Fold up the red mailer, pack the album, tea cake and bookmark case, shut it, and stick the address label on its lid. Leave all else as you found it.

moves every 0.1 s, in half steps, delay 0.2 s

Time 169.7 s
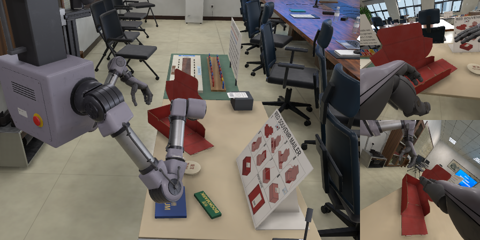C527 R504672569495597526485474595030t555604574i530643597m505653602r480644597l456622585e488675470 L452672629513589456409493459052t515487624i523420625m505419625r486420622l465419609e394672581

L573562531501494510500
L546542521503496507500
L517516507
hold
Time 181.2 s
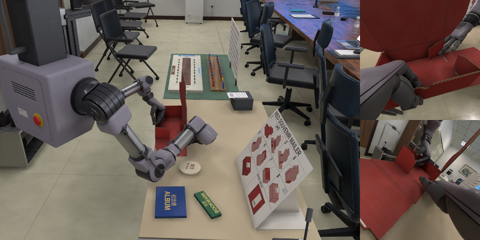C527 R512720600492597524470475592024t556604574i530640601m505645610r480645598l456622585e470683509 L469708643493590457403484482000t503470624i520461620m505457621r489455620l472452610e402656596

R439510563491484496500t499500500m500516484
R452510555492480497500i500500496m500519481r500501498
R460510536i500501498m500522478r500501498
R464506515i500501500m500521477r500502497
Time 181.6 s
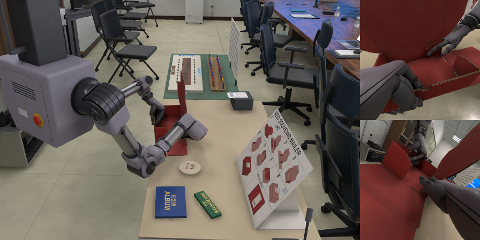C527 R507720611495597525483474595025t557603574i531647589m505638615r480644599l456622585e462683517 L469708643493590457403484481000t501472624i520463619m505459620r490457619l472452610e401657596

R464504486493466496500i500501501m500520476r500502497
R465504458494462494500i500499503m500520475
R478506435496460495500i500498504m500520473
R493506424499460497500i500497504m500520473 Lt517450477
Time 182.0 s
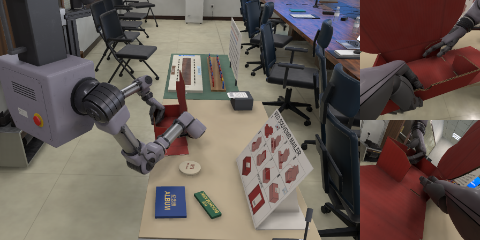C527 R507720613494597524483476595028t555604574i531649587m505645612r480642601l456622585e462682519 L468708643493590457403484481000t502473624i520463619m505459619r490457619l472452610e401657596

R504504421501460498500i499496506m500520472 Li500505496
R510504416502456501500i500497505m500520471
R530502400502454501500m500518473 Lt511449476
R502502494500500500500i499496505m500523469 L502502494500500500500i500504498l500499500
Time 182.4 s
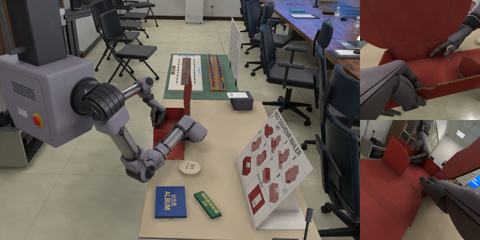C527 R508720601496598520482479596029t555604574i531647590m505648608r480642601l456622585e462685510 L470709639493590457403484483000t509474625i520464619m505459619r490457619l472452610e402658593

R505520503i499496505m500530462 Lt509445475r500495503
Ri499497505m500532458
Ri499496505m500515473 Lt511452477i499508495r500499501
Ri500498503m500505486 Li499512493m500504498l500503499
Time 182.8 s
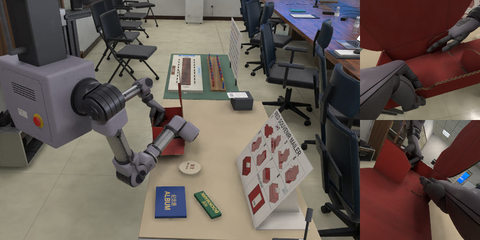C527 R502717602496596526497474596031t555604574i530645594m505655600r480642601l456622585e454687509 L468709638492591460403484484000t509472625i520462620m505458620r489456618l472452609e402660591

Ri500499501m500501496 Lt510455478i499513492m500505497l500503499
Rm500500501 Lr500500501
Rm500498506
Ri500500499m500496509
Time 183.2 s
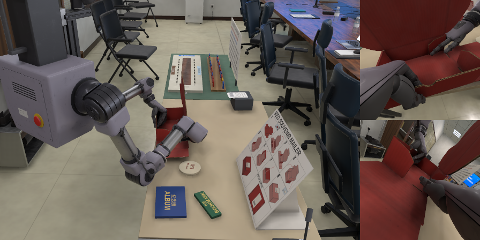C527 R509718599497597522485478596037t555604574i530643598m505668576r480642601l456622585e462686507 L471709637492590458403484484000t509470625i520460621m505456621r489455618l472453609e402659592

hold
Ri500502498m500494512
Ri500501500m500493513
R493502496i500501499m500491516
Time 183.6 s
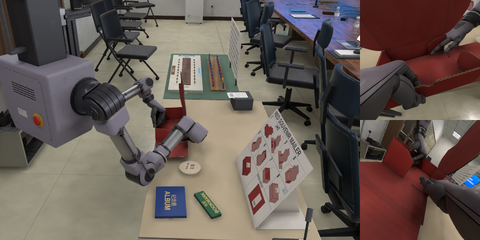C527 R509718599496597523485476596036t555604574i530641599m505668579r480642601l456622585e462686507 L470709638492590458403484484000t509470625i520460621m505457621r489455618l472453609e402660592

R495502489i500501498m500490517
R498500482m500488519
R500500478i500503497m500487521
R500500474i500502498m500485522 Li499513492m500505497r500498501l500501500
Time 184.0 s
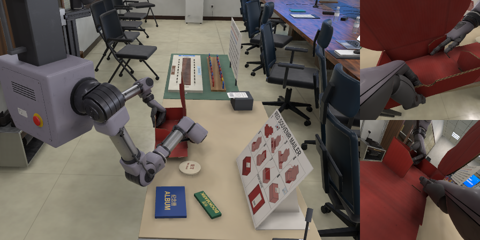C527 R509718599496597524485476596035t555604574i530641599m505666581r480642601l456622585e462686506 L470709637492590458403484484000t509470625i520460621m505457621r489455618l472453609e402659592

R500500471i500502497m500483523
R502498468m500482524 Lt511454477i499510494m500503499r500498502l500502499
R504500464i500502497m500481525
R505498470i500501499m500486515
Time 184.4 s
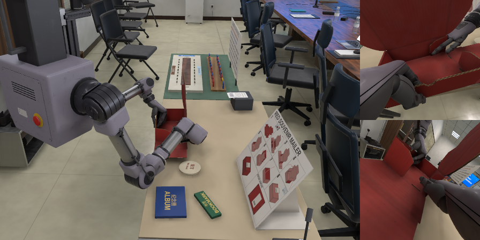C527 R509718596498597523486477596035t555604574i530642598m505664585r480642601l456622585e462687503 L471708636492590457403484484000t510469625i520460621m505456621r489454618l472452610e403659591

R503498478i500502499m500489510
R499500487i500501500m500490508
Ri500499501m500494505 Lt510455477i499512493m500505497r500498502
Ri500500501m500498502
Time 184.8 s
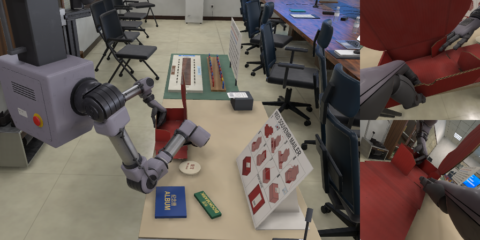C527 R511717589497597523482477596026t555604574i531645594m505643612r480642601l456622585e465687497 L471709637492590458403484484000t510469625i520459621m505456622r489454618l472451609e402659592

Rm500502499
Ri500498502m500504497
Rm500505496
Ri500498503m500506494
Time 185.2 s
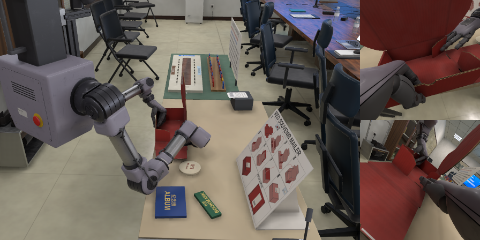C527 R510717589496597523482476595024t555604574i531645594m505640615r480642601l456622585e465687496 L470709638492590458403484484000t510469625i520459621m505456622r489454618l472451609e402659592

R497502501i500498502m500507493
Rm500508493
Ri500499500m500508493
Ri500500501m500508492
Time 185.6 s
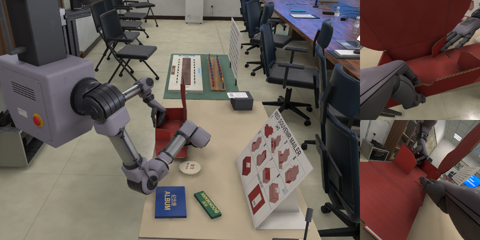C527 R511717589496597523482476596025t555604574i530644597m505643611r480642601l456622585e465687496 L470709638492590458403484484000t510469625i520459621m505456622r489454618l472451609e402659592

Ri500499502m500507492
R498496496i500499502m500507492
R501492484i500498502m500508491
R504490472m500508490
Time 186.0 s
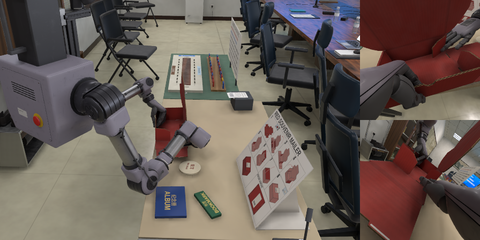C527 R511718589496597523483476596028t555604574i530643597m505649607r480642601l456622585e465687496 L470709638492590458403484484000t510469625i520459621m505456622r489454618l472452609e402659592

R508490467i500498502
R508490462i500500499m500504495
R511488454i500502497m500502497
R511486447m500497504
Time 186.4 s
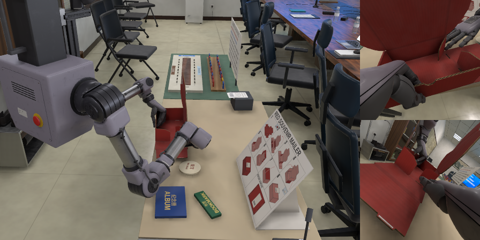C527 R511716584496597523482476596031t555604574i530641600m505657597r480642601l456622585e467687491 L470709638492590458403484484000t510469625i520459621m505456622r489454618l472452609e402659592

R511482443m500495507 Lt511455477i499513492m500506497l500502499
R509486453m500495506
R504494476
Rm500499501 Lm500506496l500501500
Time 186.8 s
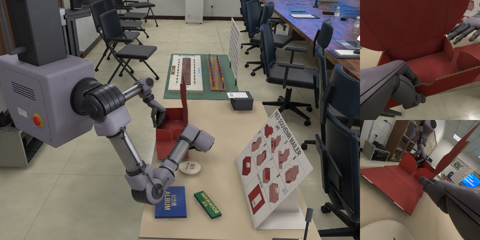C527 R514713574496597524482476595031t555604574i530643597m505656598r480642601l456622585e473684477 L470709638492590458403484484000t510468625i520458622m505455622r489454618l472452609e402659592

R499500502
hold
R508490488496496499500 Lt506473491i499508496m500503498r500499501l500501500
R519472467488490497500 Lt500497500i500501500m500501500r500500501l500500499
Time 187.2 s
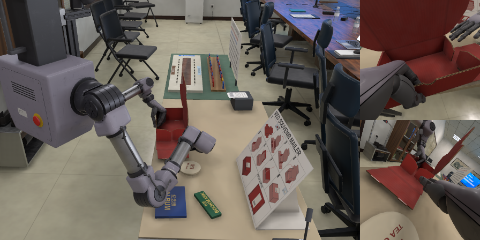C527 R514712571496597524482476595030t555604574i530643597m505654601r480642601l456622585e474683473 L470709638492590458403484484000t510468625i520458622m505455621r489454618l472452609e402659592

R531460449480482494500 L498500499497504501500t500501500i500499500m500499500r500499500l500499500
R536466438477478492500 L498498499497512498500l500498500
R537476436474478492500 L494496501497518498500t501500499i500499499m500499500r500498500
R536486435474478492500 L491496503497520498500i500499499m500499500r500498500l500498500
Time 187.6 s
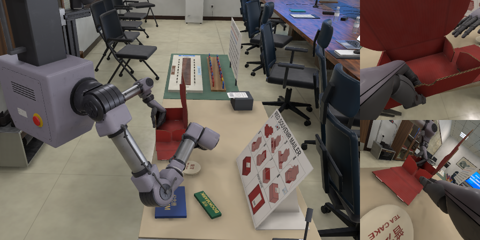C527 R517707564497599516475484596030t555604574i530643597m505654602r480642601l456622585e482678470 L470709637492590457403484485000t510471626i520457622m505455622r489454618l472452609e402659592

R531492446480482494500 L492496502497520498500t500503499i500496500m500496500r500495501l499495500
R517496470489490498500 L492496502497520498500t503504499i501485502m500488502r499490502l497488500
R504500491 L493496500498516499500t504505500i502480503m500485503r499489502l497485500
Lt504505500i502481502m500485502r499485502l497485500
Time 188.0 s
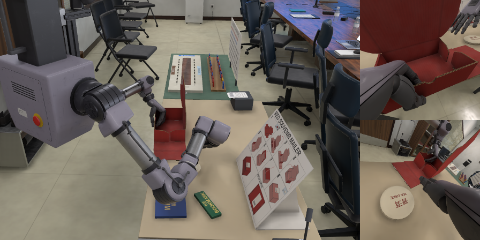C527 R525704551502600499460502592030t555604574i530643597m505654602r480642601l456622585e492670464 L468708638487589457401485498003t510472625i520455622m505453622r489451618l471449609e403655597

L497500501500504500500t502503500i501489501m500488501r499488502l498491500
Lt501500500i500495501m500492501r499491501l499495500
Lr499493502
Rt503499501r500501499 Lr499493502
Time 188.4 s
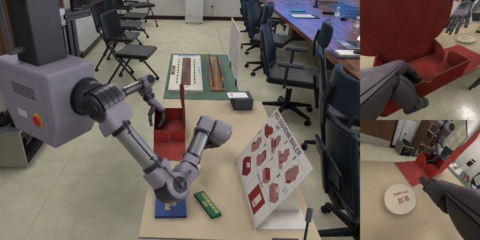C527 R525704550501600497459503591030t555604574i530643597m505654602r480642601l456622585e493669464 L467708638485589457401486506028t514477624i522433624m505435624r488436620l467431609e403652599

Rt522481510i500498503m500498502r500502498 Lt500499500
Rt528444528i499494505m500493504r500496502 Lr499493502
Rt504407540m500484505r501494503l500502498 Lr499492502
Rt455389529i499493504m500486501r501491503l499502497
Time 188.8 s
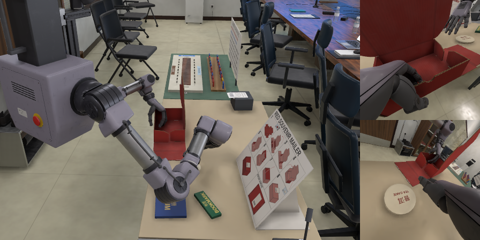C527 R525704550501600497459503591033t562600576i530643597m505653602r480643600l456622585e493669464 L467707638485589458401486507030t515476624i522431625m505431625r487434621l467430609e403652599

Rt438414509m500489498r500496499l499502497 Lr499492502
Rt450451491i500496502r500500496 Lr499492502
Rt478478488r500500497 Lr499491502
Rt490488489r500499499
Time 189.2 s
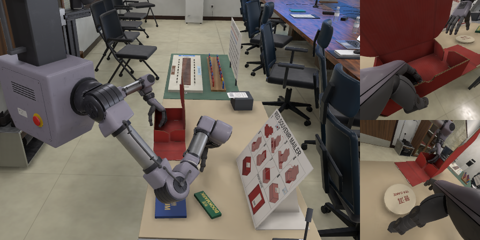C527 R525704550501600498459503591096t540485620i529634604m505635606r481634604l455624583e493669464 L467707638485589458401486507030t515476624i522431625m505431625r487432621l467430609e403652599

hold
Lr499491502
Lt500497500i500503500m500503500r500499501l501503500
L499504497t500495500i500505500m500505500r500503501l501505500
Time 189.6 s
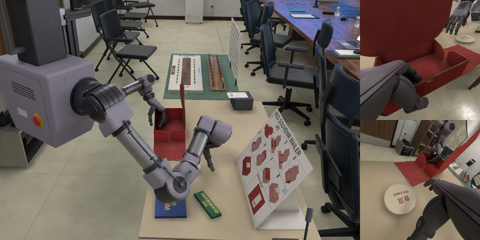C527 R525704550501600497459503591096t515463607i529632605m505633605r481633601l455625582e493669464 L467707638485589458401486506030t515476624i522431625m505431625r487431621l467430609e403652599

L497502498i500505500
L494502498499502502500t500496500i500505500m500505500r500504500l501504500
L492502497t500496500i500505500m500505500r500505500l501504500
L493500500499504502500t500496500i500505500m500505500r500505500l501504500
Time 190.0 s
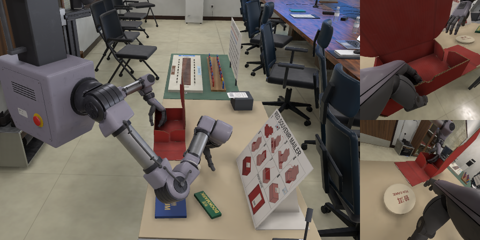C527 R525703550501600498459503591096t515463607i529632605m505633605r481633601l455625582e493669464 L467707638485589458401486507020t515471624i522436625m505435625r488434622l468434609e403652599

Lt500496500i500505500m500505500r500505500l501504500
Lt500496500i499505500m500505500r500505500l501504500
Lt500496500i499506500m500505500r500505500l501504500
Lt500496500i499506500m500505500r500505500l501504500
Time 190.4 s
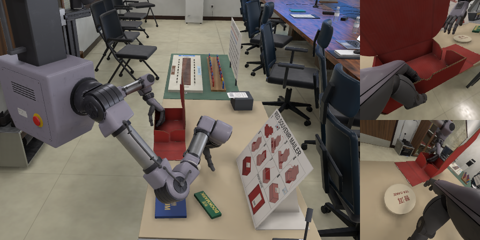C527 R525704550501600498459503591096t515463607i529632605m505633605r481633601l455625582e493669464 L466707638483589458401485509009t515467624i521442626m505442625r488440622l469439609e403652599

Lt500496500i500504500m500505500r500505500l501504500
Lt500496500i500500499r500505500l501505500
Lt501487495i499509496m500503498r501506500l501506500
L498500499t503473488i499517493m500506496r501506500l501506500
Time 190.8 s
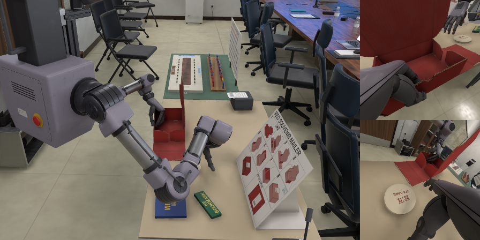C527 R525703550501600497459503591096t515463607i529632605m505633605r481633601l455625582e493669464 L466707638483589458401485509001t515463625i521447626m505447626r489446622l470445609e403652599

L500500500500498500500t506462477i498524488m500510493
L504500505500494500500t506463478m500510494r501507496
L507500507500490500500t506462478i498523488r501509496
L509500508500486500500m500510495r501508496
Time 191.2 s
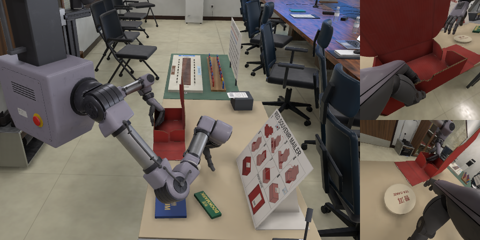C527 R525704550501600497459503591096t515463607i529632605m505633605r481633601l455625582e493669464 L466707638484589458401486508000t515461624i521448625m505448624r489450623l472451609e403652599

L511502509500484500500
L515502514500480500500i498522489
L516500513500476500500
L511500505502474501500
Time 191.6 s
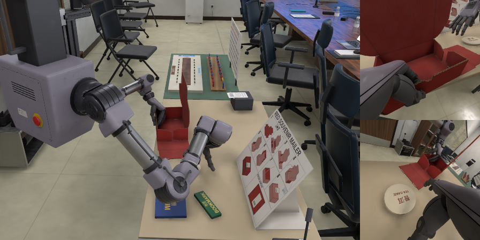C527 R525704550501600497459503591096t515463607i529632605m505633605r481633601l455625582e493669464 L469707640488589456401486498000t514461624i521449625m505449624r489450622l472451609e403652599

L506502494499476502500
L502502489499478502500
L501500491500482500500
L500500493502488501500
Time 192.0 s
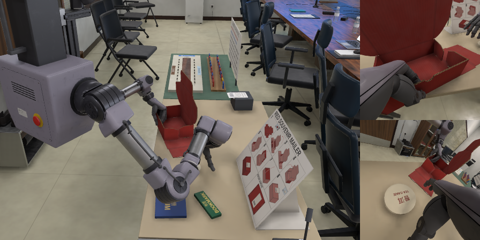C527 R525704550501600497459503591096t515463607i529632605m505633605r481633601l455625582e493669464 L471707640496589454403486481000t514461624i521449625m505449625r489450622l472451609e402656596

L499504494500492500500
L499510497
L498512499
hold
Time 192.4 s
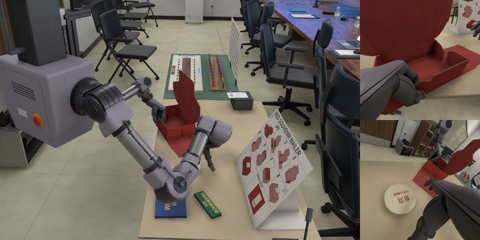C527 R525703550501600497459503591096t515463607i529632605m505633605r481633601l455625582e493669464 L471707639500589455405486473000t514461624i521449625m505449624r489450622l472451609e401661591

Lt507462478m500508496
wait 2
R498508499 L498504499
R497518498 L498498499499500502500
R494522498 L496490502491500499500
R496520499 L496484507483500493500r501509496
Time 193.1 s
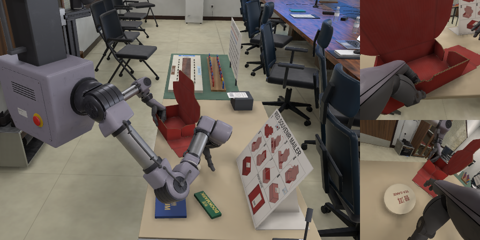C527 R525704550501600498459503591096t515463607i529632605m505633605r481633601l455625582e492670464 L471707639500589455405486473000t515461624i521449625m505449625r489450622l472451609e401661591

R496520499 L497480512479500491500
R496518499 L495482511478498493500
R498510499498502499500 L498488506483498493500
R498504503 L498496503491500496500
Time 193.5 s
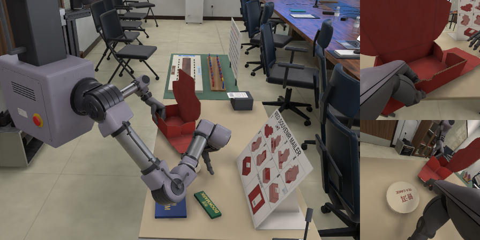C527 R524709550501600498459503591096t515463607i529632605m505633605r481633601l455625582e490672465 L471705640503584447404487474000t515461624i521449625m505449625r489451622l472451609e399659596

R488502526500500500500
R478504552502500501500 L500500500497500501500
R472504565
R471502562
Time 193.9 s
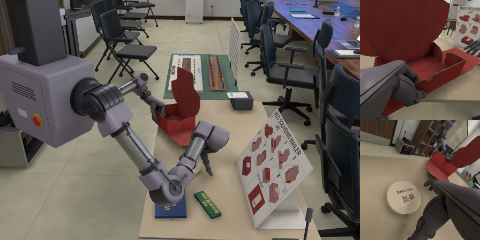C527 R523710551502600497460503591096t515463607i529632605m505633605r481633601l455625582e488674468 L471703641506580440404488475000t515461624i521449626m505449625r489451622l472451609e398657599

R479500543
R487498527 L501502496500500500500
R495498511 L502508494508500503500
L504514491516500508500
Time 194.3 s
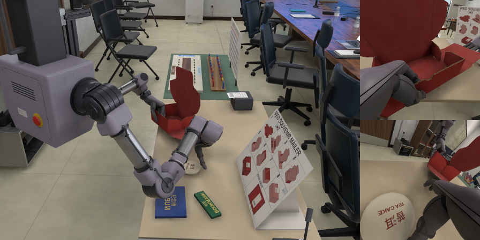C527 R518711563501600498460503592096t515463607i529632605m505633605r481633601l455625582e480681483 L470703641506580440404488475000t515461624i521449626m505450624r489452622l472451609e398657599

L505518489519500510500
Rm500501500 L505516489521500509500
L502516494516500508500
Rm500501500 L501514496510500507500
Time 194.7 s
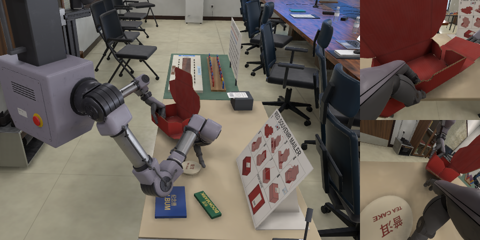C527 R517711565501600497460503592096t515463607i529632605m505633605r481633601l455625582e479682485 L471705640503585447404487473000t515461624i521449626m505449625r489451622l472451609e399659595

L499514497m500507496r501509495
L500514500
hold
L498512499
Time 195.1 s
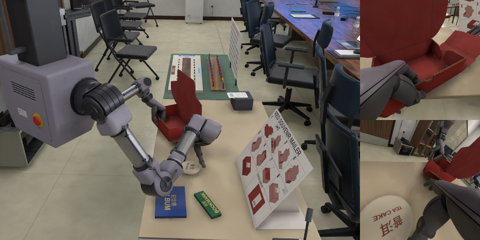C527 R517710565501600497460503592096t515463607i529632605m505634606r481633601l455625582e479682485 L471707639500589455405486472000t515461624i521449625m505449625r489452622l472451609e401661591

R500500500
hold
R502498504502498501500t500502502i500499502m500498502r500498502l500499501
R514484519504492501500t500506504i499495505m500494505r501495505l501497505
R526468534506488502500t500507507i499492507m500491507r501492508l501494508
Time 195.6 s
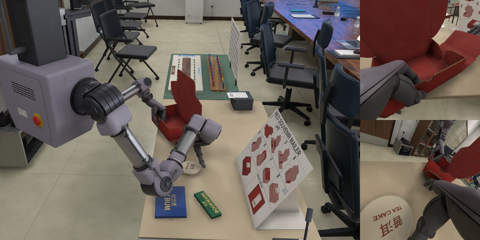C527 R517711565501600498460503592096t515464607i529632605m505633606r481633601l455625582e479682485 L471708639500589455405486472000t515462624i521450625m505450624r489452622l472451609e401661591

R519462536505490503500t500511508i499490508m500490508r501490509l502492510
R502464525507496504500t500512507i499489508m500490508r501489509l502491509
R490466519507500504500t500511506i499489508m500490508r501489508l502491508 Lm500506498r501507496
R485468519508500503500i499489508m500490507r501489507l502491507
